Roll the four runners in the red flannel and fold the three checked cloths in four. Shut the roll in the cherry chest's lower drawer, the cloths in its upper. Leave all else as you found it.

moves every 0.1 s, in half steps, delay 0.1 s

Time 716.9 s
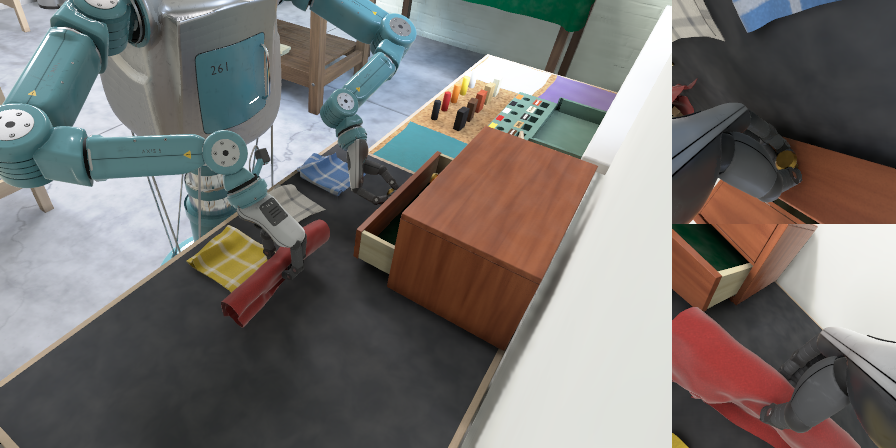C542 R487651391500600500582500442023t514521625i520559626m504560627e395598393 L541656451589526463545438565002t516464623i520440625m505454620e542607542

L463500521
L469500517
L476500513
L485500507
L490500503
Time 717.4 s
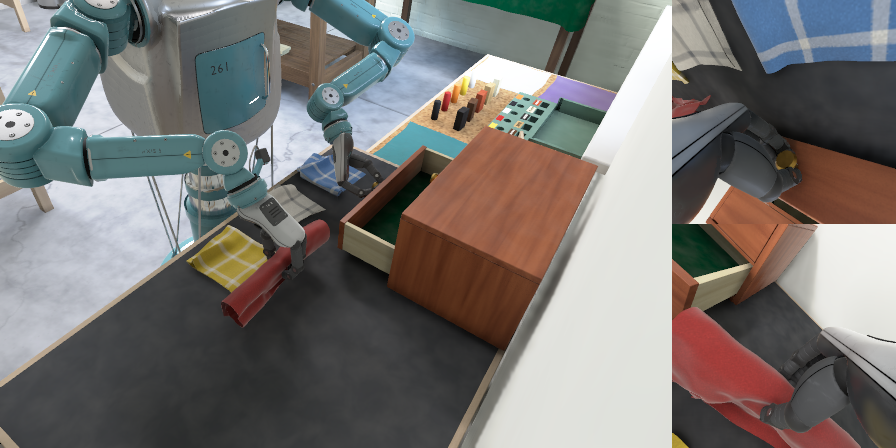C542 R487651391500600500582500442023t514521625i520559626m504560627e395598393 L533656456589526463545438565002t516464623i520440625m505454620e541610544

hold
hold
hold
L494500500
L490500503
L488498504
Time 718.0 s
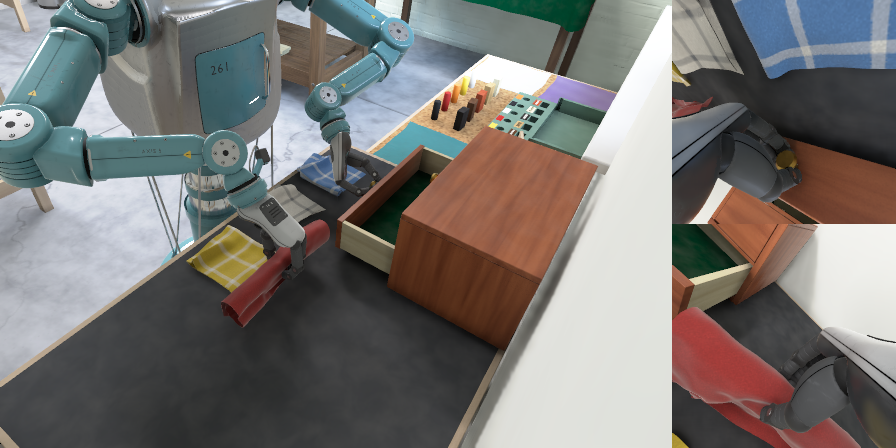C542 R487651391500600500582500442023t514521625i520559626m504560627e395598393 L533656457589526463545438565002t516464623i520440625m505454620e541610544

L485498505
L485500505
L485500505
L485498505
L487498506
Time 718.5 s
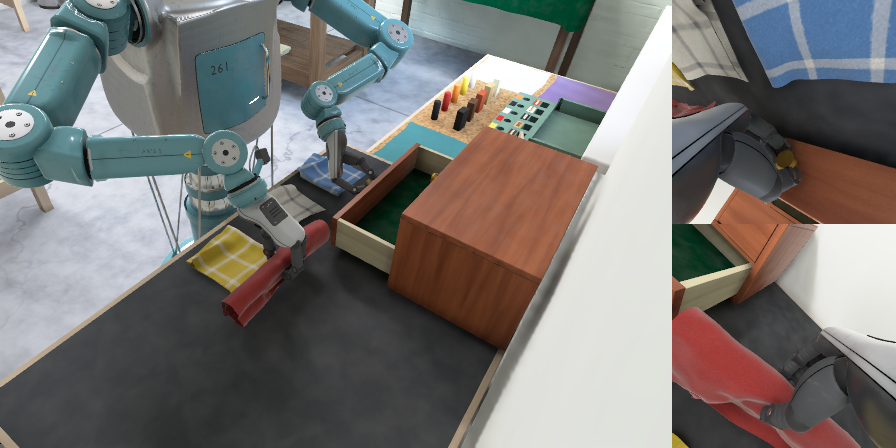C542 R487651391500600500582500442023t514521625i520559626m504560627e395598393 L530656459589526463545438565002t516464623i520440625m505454620e541611544

L487500506
L485500505
L485500505
L487498506
L487498506
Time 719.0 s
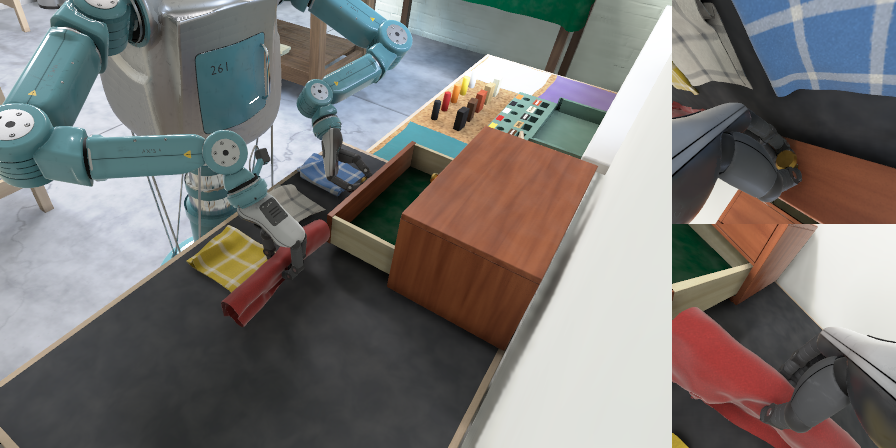C542 R487651391500600500582500442023t514521625i520559626m504560627e395598393 L528656460589526463545438565002t516464623i520440625m505454620e540612545

L487498506
L485500505
L487498506
L487498506
L487498506
